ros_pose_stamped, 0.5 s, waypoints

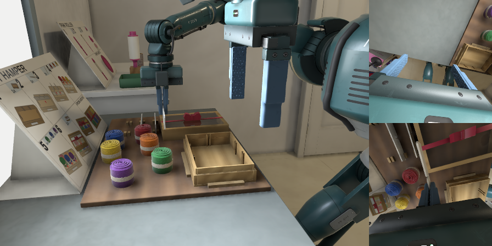R 495 -236 116, 1 1 -100, -100 2 -1, 2. L 399 196 254, 0 0 -100, 0 -100 0, 110. Base. Camera 527 539 357, -11 -93 -34, -99 13 -3
right_pose: {position: {x: 0.4945, y: -0.2359, z: 0.1156}, orientation: {x: -0.701, y: 0.713, z: 0.000, w: 0.006}}
right_gripper: {position: 0.0021}
left_pose: {position: {x: 0.3990, y: 0.1963, z: 0.2540}, orientation: {x: 1.000, y: 0.001, z: 0.000, w: 0.000}}
left_gripper: {position: 0.1100}
base: {forward: 0.0000, left: 0.0000, turn_left: 0.000}

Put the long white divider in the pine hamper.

right_pose: {position: {x: 0.3722, y: -0.0955, z: 0.1022}, orientation: {x: -0.701, y: 0.713, z: 0.001, w: 0.001}}
right_gripper: {position: 0.0000}
left_pose: {position: {x: 0.3990, y: 0.1964, z: 0.2540}, orientation: {x: 1.000, y: 0.001, z: 0.000, w: 0.000}}
